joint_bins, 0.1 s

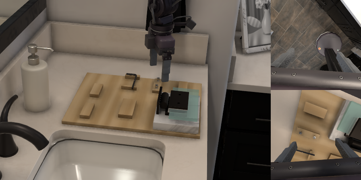R joints -7 136 -64 115 -12 20 -61, 197 -574 89, 0 0 -100, 25 97 0, 100. L joints 7 138 18 128 -71 51 142, 343 296 351, 0 0 -100, 0 -100 0, 110. Torso joints 836. Base. Camera 897 430 697, -46 -74 -49, -86 51 3

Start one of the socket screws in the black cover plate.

126 126 128 126 129 127 123 231 128 128 128 128 128 128 128 255 128 128 128 128
